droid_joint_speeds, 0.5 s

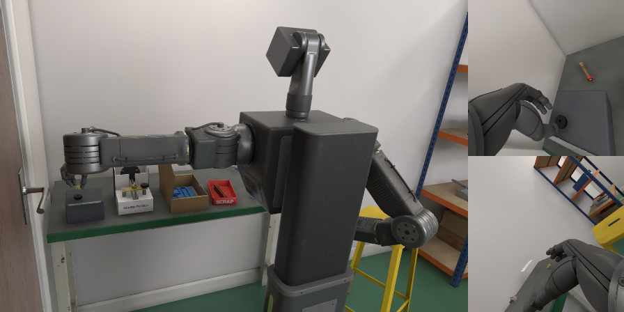R joints -56 16 -7 128 63 43 35, 288 -261 90, 96 28 5, 28 -96 4, 81, tips 13 -10 103, 18 89 104, 3 90 105, -11 90 102, -24 88 86. L joints 94 90 -107 101 52 -61 71, 462 550 131, 0 0 -100, -70 -72 0, 25, tips 12 -21 104, 20 -58 105, 5 -58 105, -8 -34 55, -18 -33 50. Torso joints 719. Base. Camera -691 529 653, 85 -40 -34, -40 -91 8

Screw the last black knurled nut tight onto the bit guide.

[0.00, 0.00, 0.00, 0.00, 0.00, 0.00, 0.00, 0.00, 0.000, 0.000, 0.000, 0.000, 0.000, 0.000, 0.000, 0.000, 0.000, 0.000, 0.000, 0.000, 0.000, 0.000, 0.000, -0.08, -0.05, -0.05, -0.06, -0.06, 0.11, 0.09, 0.65, -0.001, 0.004, 0.000, 0.000, -0.003, 0.000, 0.000, -0.005, 0.001, 0.000, 0.000, 0.000, 0.000, 0.000, 0.000, 0.000, 0.000, 0.000, 0.000]
